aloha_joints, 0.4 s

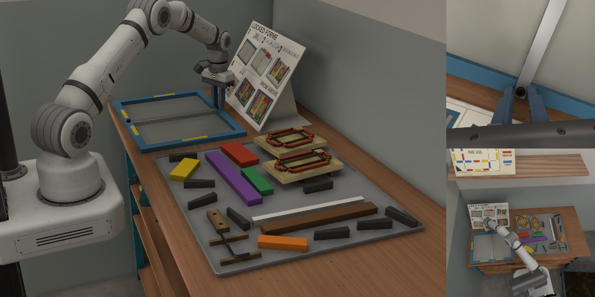R joints -36 54 64 0 62 -168, 617 404 35, -1 -1 -100, -41 91 0, 19. Torso joints 447. Base. Camera -35 -1199 692, 35 83 -43, 92 -39 -1
[-0.628, 0.945, 1.120, -0.001, 1.086, -2.941, 0.17, 0.447, 0.000, 0.000, 0.000]

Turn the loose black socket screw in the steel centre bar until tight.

[-0.626, 0.946, 1.118, 0.004, 1.087, -2.937, 0.07, 0.447, 0.000, 0.000, 0.000]
